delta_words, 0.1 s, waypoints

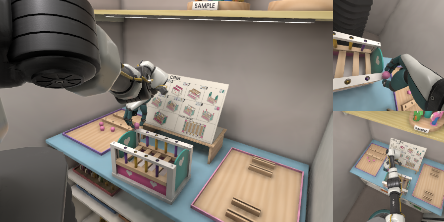R -117 419 813, 0 100 -1, -91 -1 -42, 25, tips 15 27 124, 24 66 126, 6 67 125, -10 40 66, -21 39 59. Base. Camera 601, 1 40 92, 100 -3 0

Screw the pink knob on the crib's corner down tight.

R right 0 cw 1 close 8t500504500i500496500m500495500r500500499l500500499 B499500500
